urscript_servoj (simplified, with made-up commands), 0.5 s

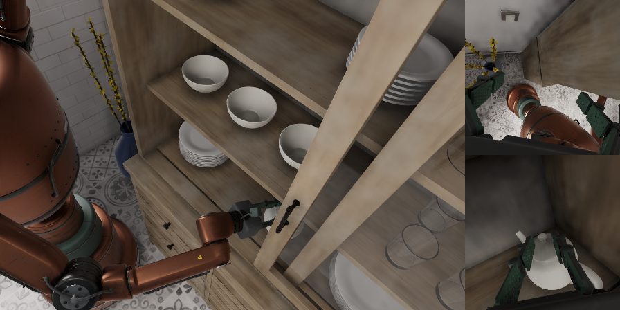R joints 46 28 -25 61 -122 23 -17, 868 -120 156, 86 40 -32, 42 -91 0, 36. L joints 154 17 70 113 38 113 -87, 222 461 643, 43 -15 -89, 35 -88 32, 138. Torso joints 490. Camera 612 -572 1046, 9 59 -80, 100 -1 10
right: servoj([0.8010, 0.4934, -0.4439, 1.0564, -2.1343, 0.4065, -0.2905])
right: rq_move(188)
left: servoj([2.6918, 0.3012, 1.2174, 1.9680, 0.6593, 1.9669, -1.5242])
left: rq_move(0)
set_torso([0.490])

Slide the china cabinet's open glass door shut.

right: servoj([0.6642, 0.6626, -0.2778, 1.6415, -2.3900, 0.8787, 0.1244])
